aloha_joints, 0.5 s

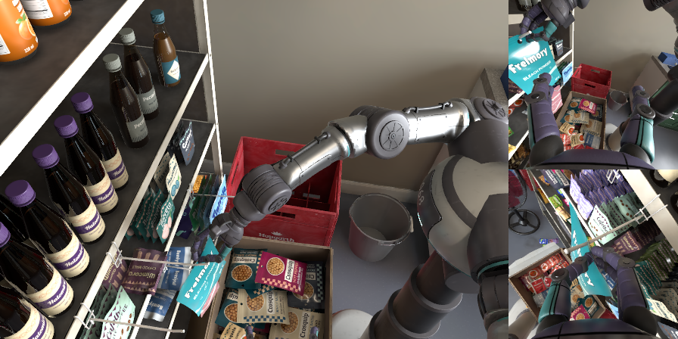R joints 110 -25 40 35 -38 -29 71, 494 154 1183, 58 47 -67, 80 -49 36, 0, tips 0 -4 96, 8 4 97, -8 5 97. L joints 136 61 6 85 27 -78 -31, 336 256 1186, 18 -97 -18, -98 -20 9, 83, tips 0 50 96, 8 -49 97, -8 -49 97. Torso joints 490. Camera 340 453 1790, 13 -64 -76, -98 -19 0
[2.365, 1.061, 0.098, 1.477, 0.474, -1.354, -0.539, 1.00, 0.000, 0.050, 0.096, 0.008, -0.049, 0.097, -0.008, -0.049, 0.097, 1.915, -0.430, 0.691, 0.613, -0.661, -0.513, 1.245, 0.00, 0.000, -0.004, 0.096, 0.008, 0.004, 0.097, -0.008, 0.005, 0.097, 0.490]

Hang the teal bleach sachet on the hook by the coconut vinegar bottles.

[2.362, 1.061, 0.099, 1.477, 0.475, -1.354, -0.541, 1.00, 0.000, 0.050, 0.096, 0.008, -0.049, 0.097, -0.008, -0.049, 0.097, 1.861, -0.421, 0.747, 0.611, -0.934, -0.449, 1.405, 0.00, 0.000, -0.001, 0.094, 0.008, 0.001, 0.095, -0.008, 0.001, 0.095, 0.491]
